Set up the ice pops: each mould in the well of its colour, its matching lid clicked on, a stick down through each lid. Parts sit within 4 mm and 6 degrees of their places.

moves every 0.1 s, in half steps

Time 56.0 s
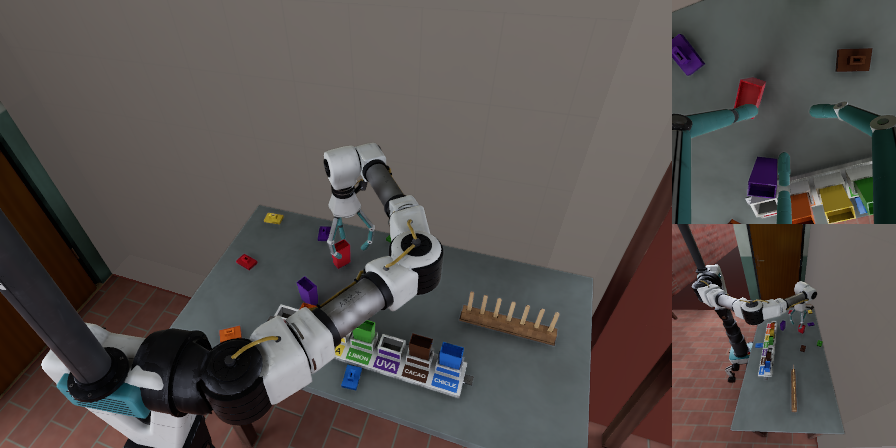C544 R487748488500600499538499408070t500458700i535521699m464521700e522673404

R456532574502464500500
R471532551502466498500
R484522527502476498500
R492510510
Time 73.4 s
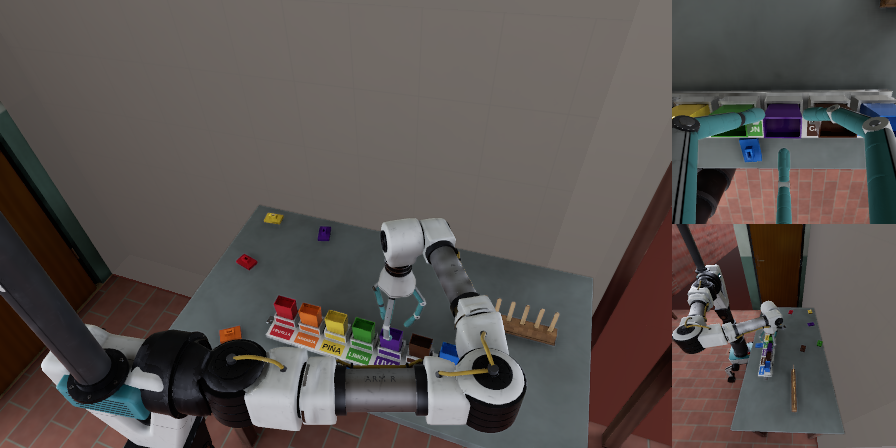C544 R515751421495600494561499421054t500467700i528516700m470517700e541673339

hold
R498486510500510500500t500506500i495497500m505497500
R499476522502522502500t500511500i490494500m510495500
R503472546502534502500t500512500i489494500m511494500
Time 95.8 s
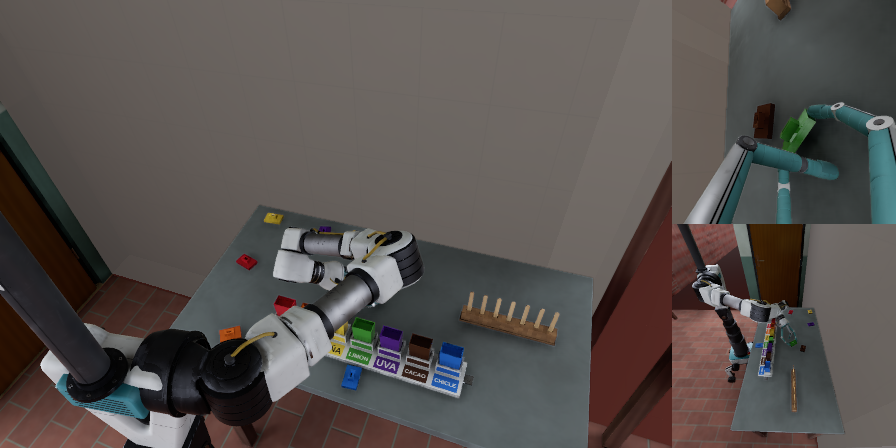C544 R508771468579558520444582487074t500553654i533519700m467519700e513680413

R492502498
hold
hold
hold
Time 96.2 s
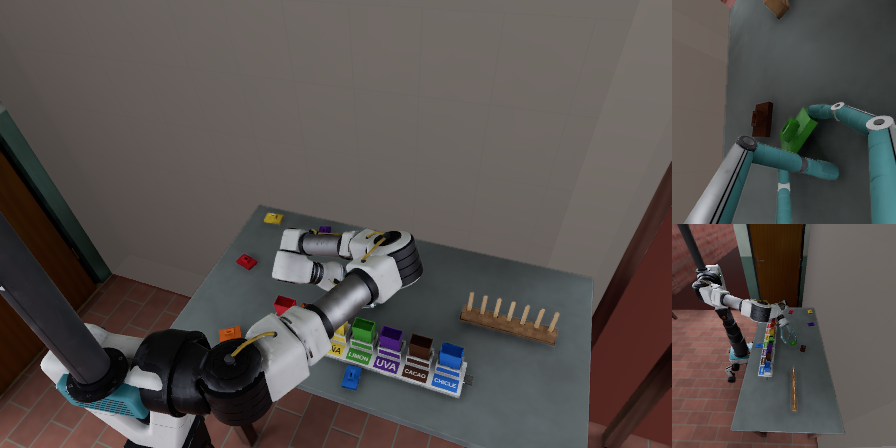C544 R508772468579558520444582487074t500553654i533519700m467519700e513681413

Ri507504500m493504500
Ri509505500m491505500
Ri510506501m490506501
Ri505503500m495503500
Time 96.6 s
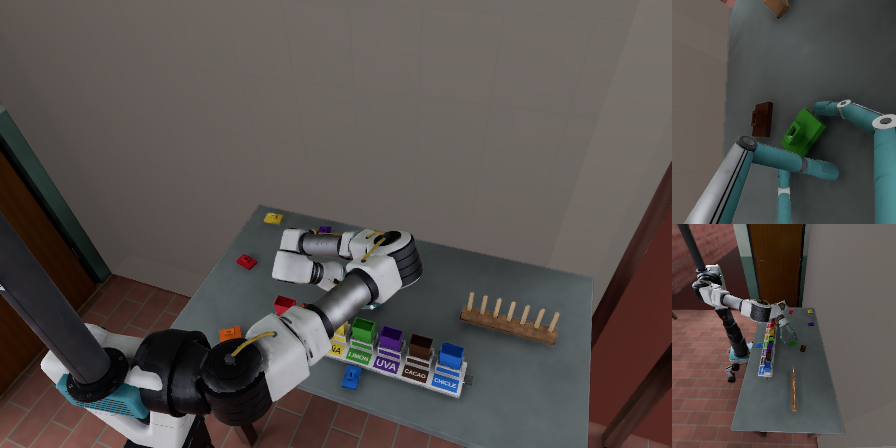C544 R508772468579558520444582486087t500553654i542524700m459524700e513681413

Ri500500499m500500499
Ri498499499m502499499
hold
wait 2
R500488498499498504500
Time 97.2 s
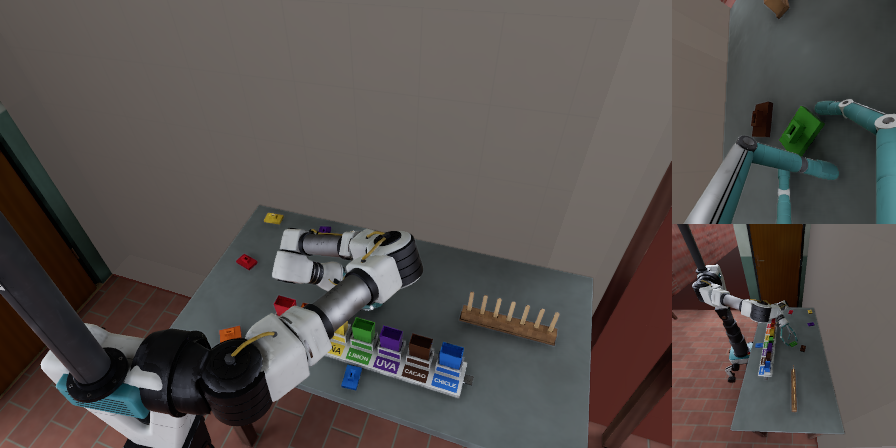C544 R508772468579558520444582486086t500553654i541524700m459524700e513681413

R502476498497494512500
R506460499493488521500
R508448500491482531500
R510446500488478536500
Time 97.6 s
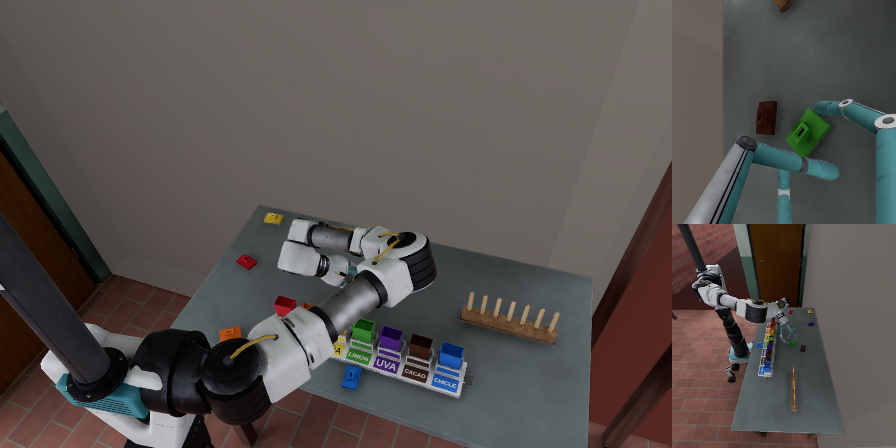C544 R508767468570567522436574479086t500553654i541524700m459524700e519676407

R510448502488478536500
R506464501490484527500
hold
R498492500
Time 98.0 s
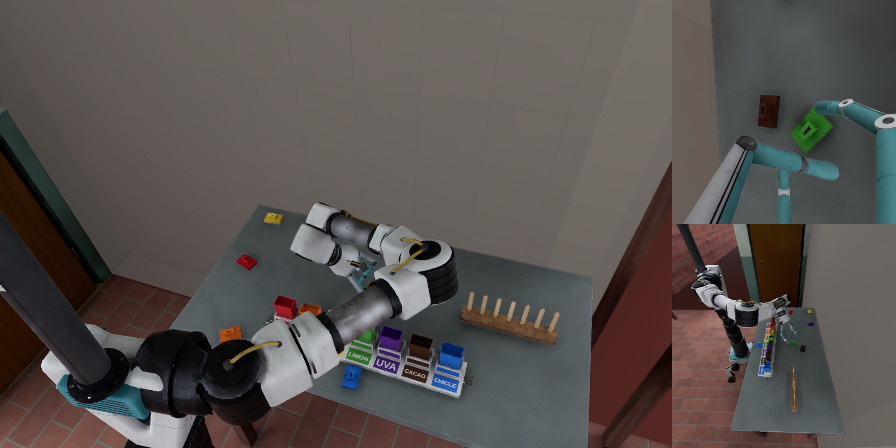C544 R509763469558578524428563470086t500553654i541524700m459524700e527670396

hold
R498496500500500500500
R498496498
Re500496498
hold
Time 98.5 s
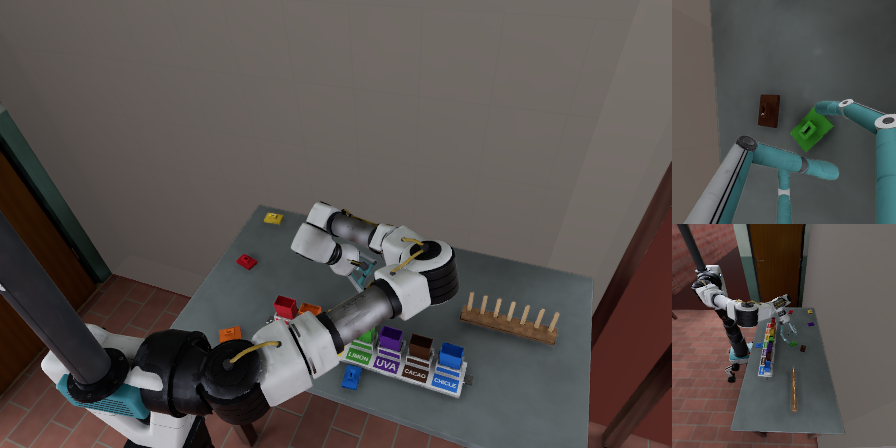C544 R509762469558578524428562470086t500553654i541524700m459524700e527670396

hold
hold
R498490498496494509500t500442540i495497500m505497500
R500482498492490517500t500424545i490494500m510494500
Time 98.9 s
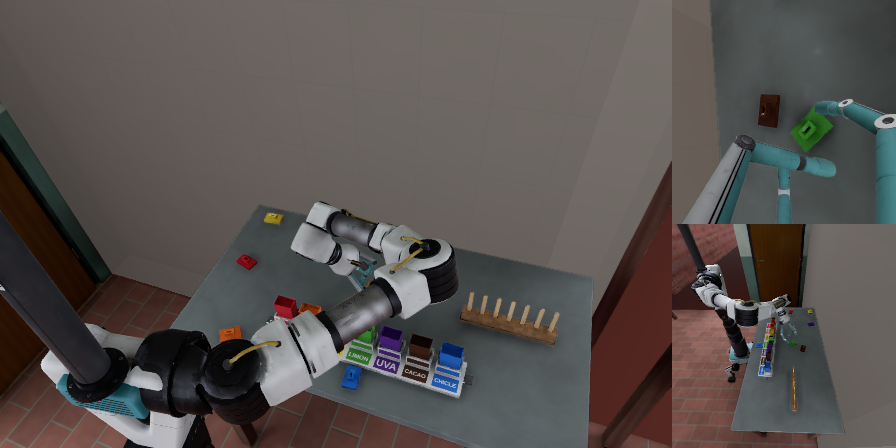C544 R509762469557579524428562469075t500539669i540523700m460523700e527669395

R503482495488484528500i490494500m510494500
R504490493485480534500i489494500m511494500
R504500493482478535500i489494500m511494500
R502506492480478537500i489494500m510494500
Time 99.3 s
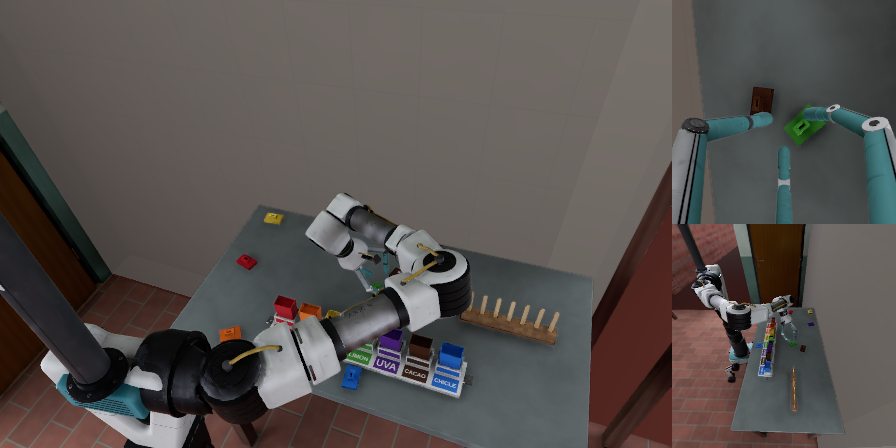C544 R509761468541589522422546457042t500478699i526515700m474515700e532668386

R501510496478478536500t500504499i496498498m504498498
R502512498478478536500t500500501i499499500m501499500
R502512498476476534500t500501499i497498499m503498499
R504514499476476534500t500505498i490494498m509494498
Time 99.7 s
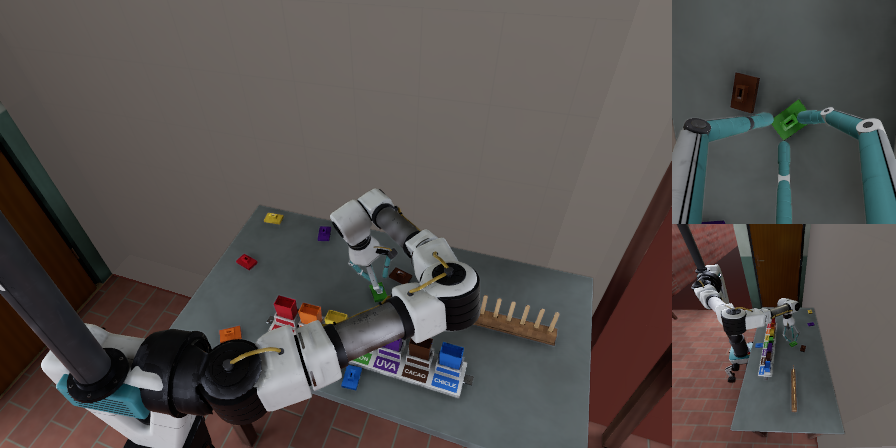C544 R508764467520597514421524443033t500479699i521512699m479512699e534670381

R504514501475476531500t500499500i501500500m499500500
R503514503475478530500i502501501m498501501
R500510502481484521500
hold
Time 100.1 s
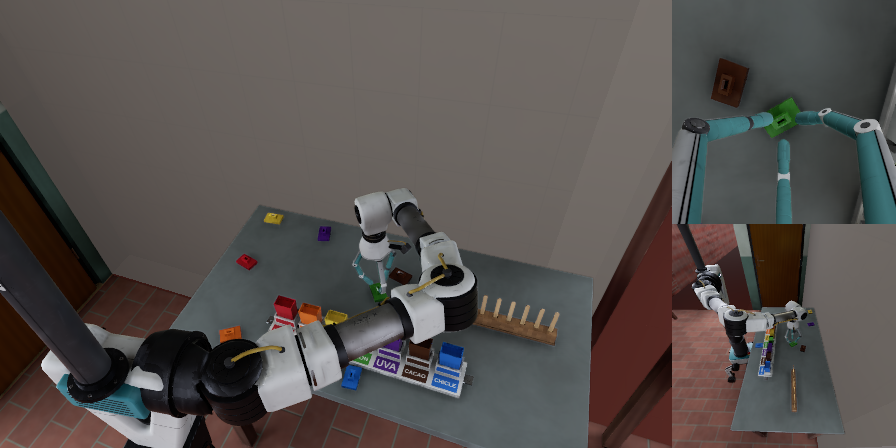C544 R508767466502600501427502432032t500478699i519511699m480511699e533673383

R496498499
hold
hold
hold
R500510500
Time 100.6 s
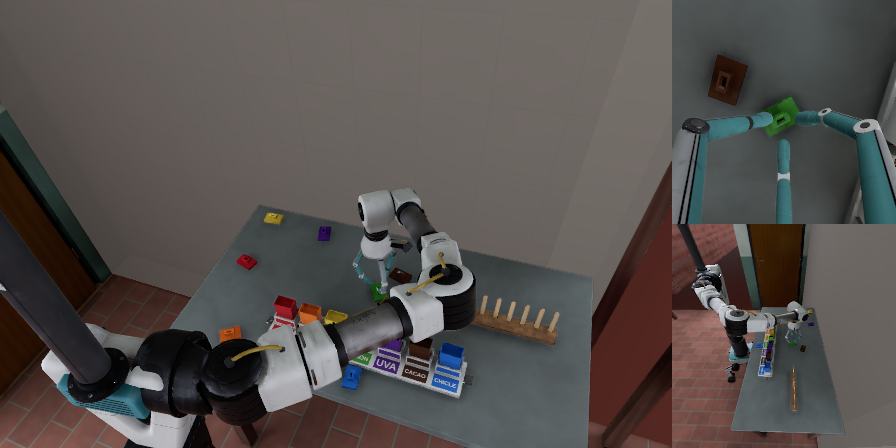C544 R507767466500600500428500431032t500478699i519511699m480511699e533673384

R500522500
R500534498e497512505
R500534500e497508505
R498526498
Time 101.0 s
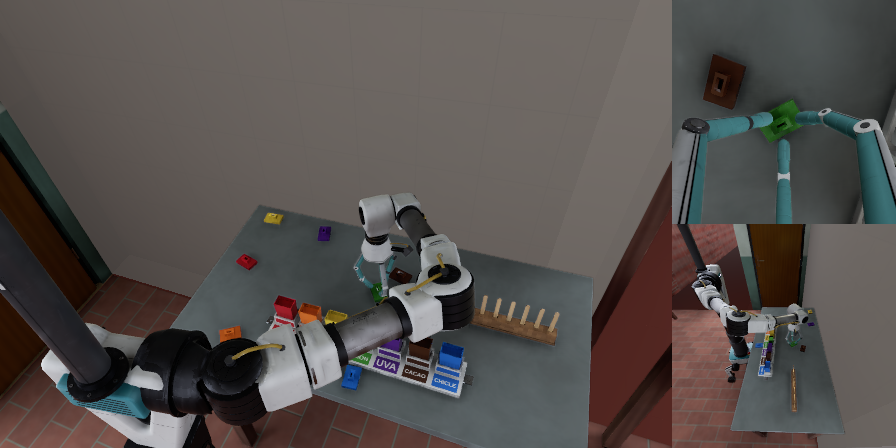C544 R508772467500600500428500431032t500478699i519511699m480511699e533674385

R497518497
hold
hold
hold
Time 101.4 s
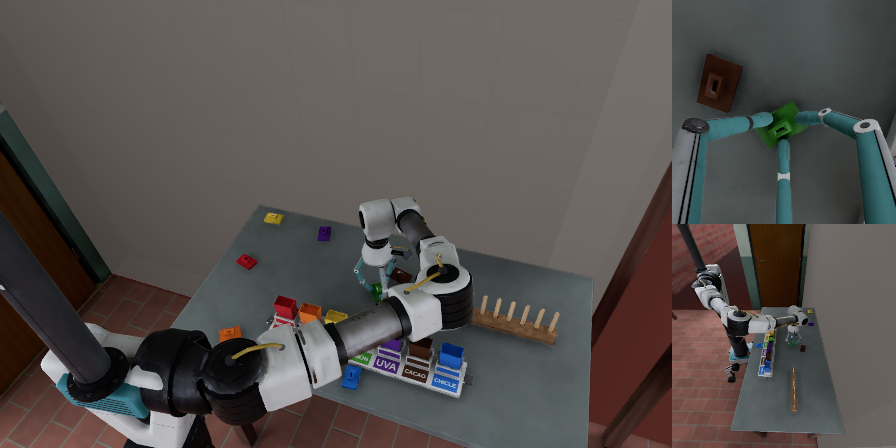C544 R508774467500600500428500431032t500478699i519511699m480511699e532675385

hold
Rt500505500i496498500m504498500
Rt500510500i491495500m509495500
Rt500503499i496498499m504498499
Rt500507498i491495497m509495497
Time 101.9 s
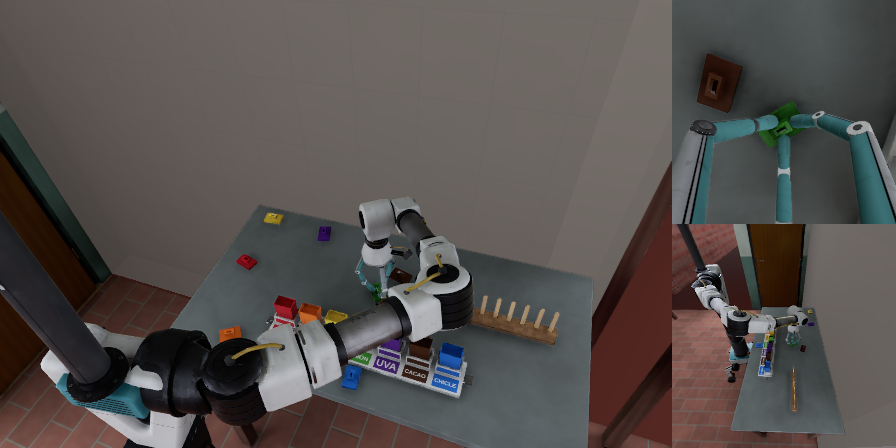C544 R508774467500600500428500431017t500484699i513507699m487507698e532675385

Rt500503500i498499500m502499500
Rt500497501i503502501m497502501
Rt500501499i497498499m503498499
Rt500506497i491495496m509494496
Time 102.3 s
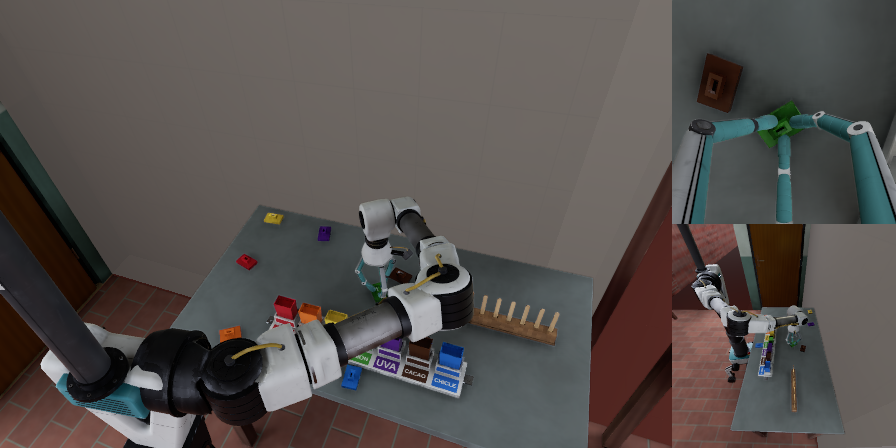C544 R508774467500600500428500431015t500485698i511507698m488507698e532675385

Rt500511496i486492495m514492495
Rt500508498i491495497m510495497
Rm510495497
Ri491495497m510494497
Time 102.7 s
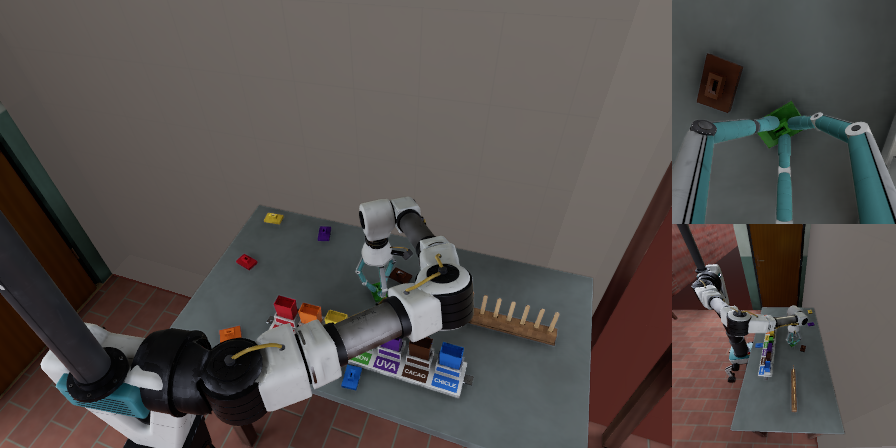C544 R508774467500600500428500431012t500487698i510506698m489507698e532675385

Rt500508498i491494497m510493496
Ri490494497
hold
Ri490494496m511493496
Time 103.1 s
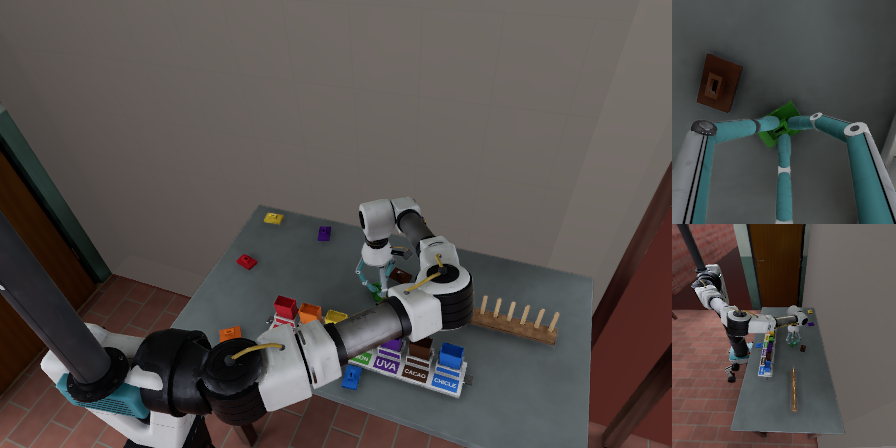C544 R508774467500600500428500431012t500487698i509506698m489506698e532675385

R498494498t500509497
R498480498500496500500i489493495m512492495
R497462495500490500500
R495438487500478500500t500510497
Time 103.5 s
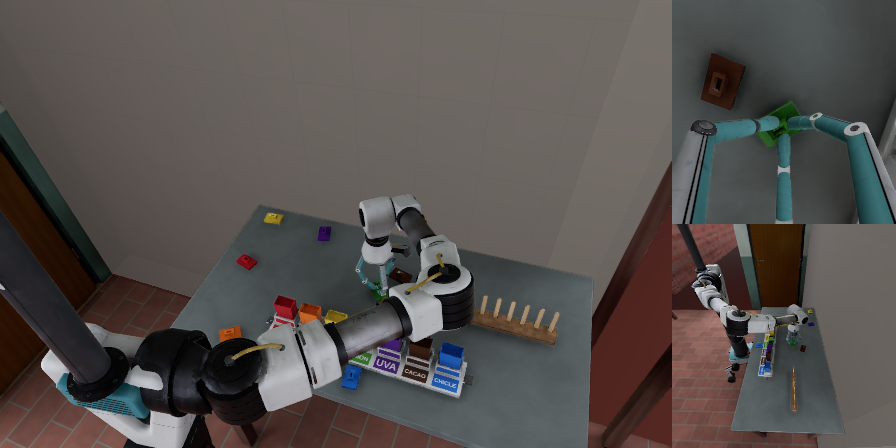C544 R508771466500600500430500429011t500487698i509505698m489506698e533674385

R491422474500466500500m513492495
R487412456500458500500
R482414439500454500500
R479420426500454500500
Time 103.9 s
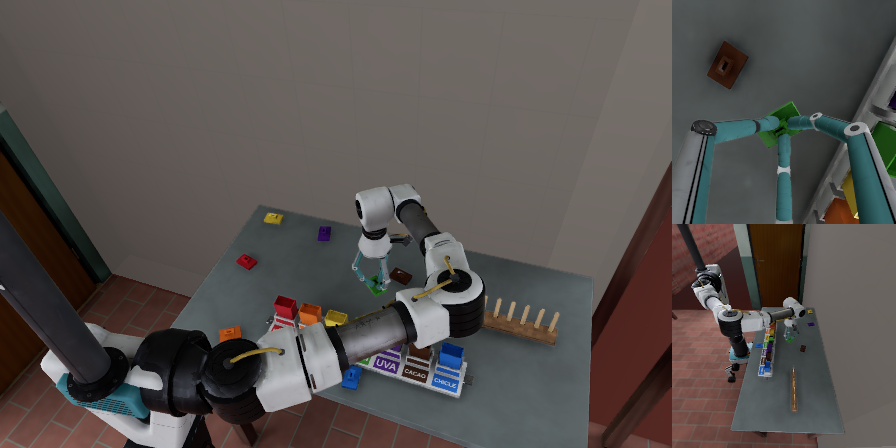C544 R506758459500600500448500415011t500487698i509505698m489506698e535670378

R477428417500454500500
R474438411498454500500
R473444408498454500500
R471454404498454502500
